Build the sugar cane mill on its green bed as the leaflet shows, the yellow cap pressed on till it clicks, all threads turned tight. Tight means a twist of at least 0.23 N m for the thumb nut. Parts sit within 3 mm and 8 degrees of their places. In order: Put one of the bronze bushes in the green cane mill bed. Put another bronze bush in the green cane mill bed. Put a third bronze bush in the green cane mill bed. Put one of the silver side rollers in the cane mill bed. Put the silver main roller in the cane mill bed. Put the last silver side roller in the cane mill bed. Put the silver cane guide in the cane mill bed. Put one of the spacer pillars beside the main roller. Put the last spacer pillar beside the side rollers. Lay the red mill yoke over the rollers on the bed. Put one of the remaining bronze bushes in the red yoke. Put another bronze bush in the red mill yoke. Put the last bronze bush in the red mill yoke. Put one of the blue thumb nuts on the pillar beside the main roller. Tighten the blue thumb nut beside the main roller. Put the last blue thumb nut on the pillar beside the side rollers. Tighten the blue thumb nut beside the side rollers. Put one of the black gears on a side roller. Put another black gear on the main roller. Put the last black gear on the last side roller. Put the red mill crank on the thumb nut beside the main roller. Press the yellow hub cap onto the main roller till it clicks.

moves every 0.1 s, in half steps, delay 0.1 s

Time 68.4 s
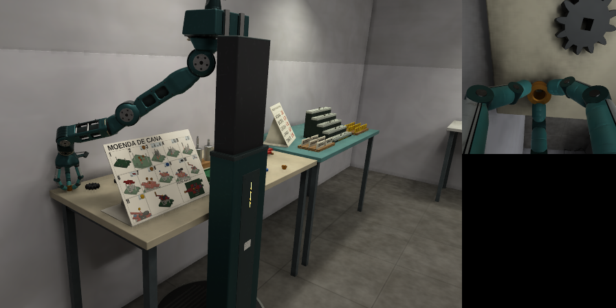C515 R335632596501600500547499412022t500481651i517510651m483510651e404550586

R502466501503504499500t500527484
R506450502503508497500i467481475m533481475
R509428504507512494500t500528483i466481474m534481474
R517414505508516491500
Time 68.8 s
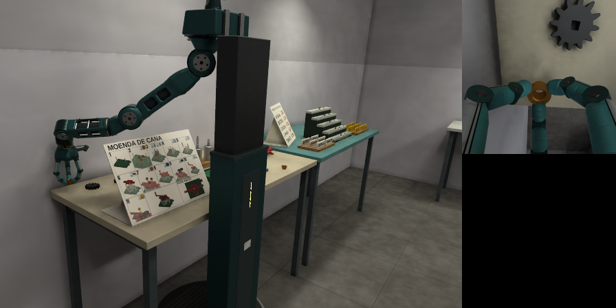C515 R336623596501600502544501410022t500481651i517510651m484510651e407553586

R522402510511518490500
R526400516513520490500
R530402526512520492500
R535406535512518492500
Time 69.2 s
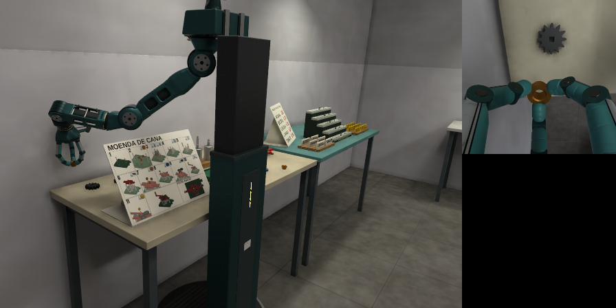C515 R341603599508599509532506405022t500481651i517510651m483510651e407553584

R537412546513516495500
R537418555513514495500
R540424563512514497500
R543428567513514499500
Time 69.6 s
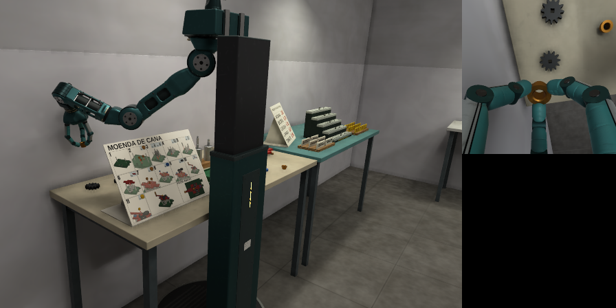C515 R349584609512598517521514403022t500481651i517510651m483510651e407553586

R546434570513512499500
R547438573513510501500
R550444576510508502500
R554452578510508502500
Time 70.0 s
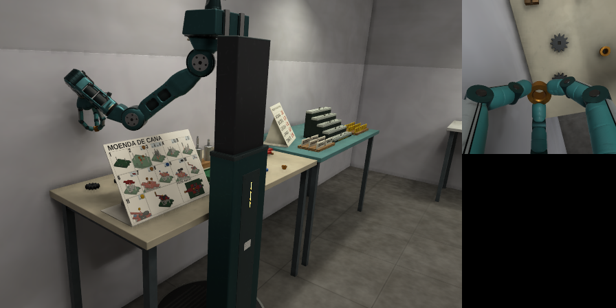C515 R358571624512596524513523403022t500481651i517510651m484510651e408555592

R557458579510510502500
R560460578507510503500
R565466576505510504500
R570470574504510506500
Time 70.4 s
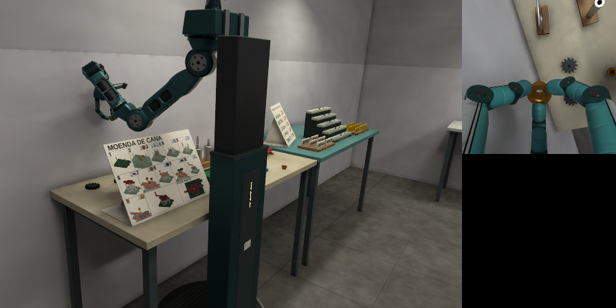C515 R371562641511595528506528404022t500481651i517510651m484510651e411558600

R573470573504510506500
R574472571504510506500
R575474569504510506500
R576474570504510506500
